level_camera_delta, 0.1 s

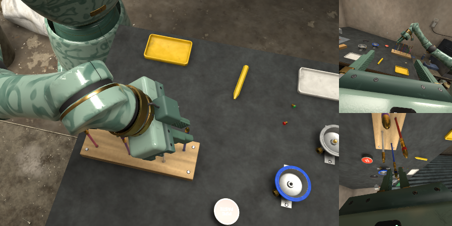R 25 485 179, 58 81 10, -17 0 99, 18. L 151 386 624, -18 10 -98, -98 -6 18, 110. Camera 627, 0 92 40, 100 0 0

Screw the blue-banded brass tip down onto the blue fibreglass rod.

R501501500499477500500 L500500500
